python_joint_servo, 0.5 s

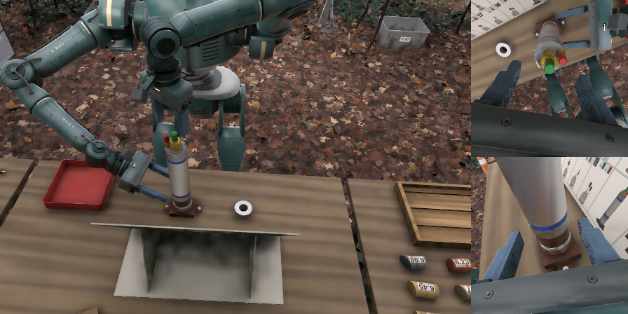R joints 69 48 -102 102 -26 18 -92, 443 -34 852, 16 90 -40, 98 -18 0, 68. L joints 131 8 -116 79 -46 83 -158, 454 4 1103, -1 1 -100, -60 -80 0, 68. Torso joints 366. Base. Camera 1048 154 1633, -69 0 -73, -4 100 4
right.servo_j([1.207, 0.845, -1.775, 1.786, -0.460, 0.322, -1.612])
right.gripper.move(0.068)
left.servo_j([2.284, 0.131, -2.025, 1.385, -0.806, 1.450, -2.750])
left.gripper.move(0.068)
torso.move(0.366)
base.move(0.000, 0.000, 0.000)

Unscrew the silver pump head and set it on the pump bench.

right.servo_j([1.169, 0.720, -1.771, 1.706, -0.471, 0.268, -1.607])
right.gripper.move(0.028)
left.servo_j([2.148, 0.173, -2.010, 1.513, -0.962, 1.333, -2.792])
torso.move(0.367)
